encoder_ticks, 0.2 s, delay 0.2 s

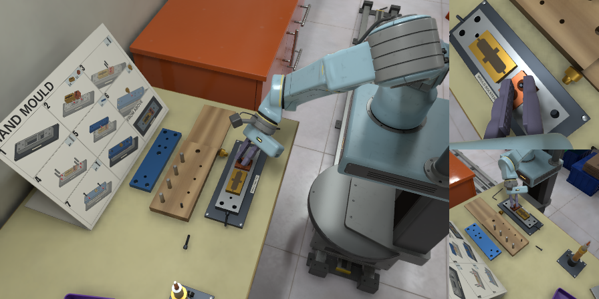R joints -75 53 -54 134 110 75 25, 433 318 790, 36 61 -71, 86 -50 0, 13. Torso joints 428. Camera 289 852 1520, 21 -58 -79, -95 -33 -1
1196,2646,1436,3570,3296,2897,2328,13,428

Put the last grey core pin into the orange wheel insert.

1199,2641,1433,3567,3290,2894,2332,13,428
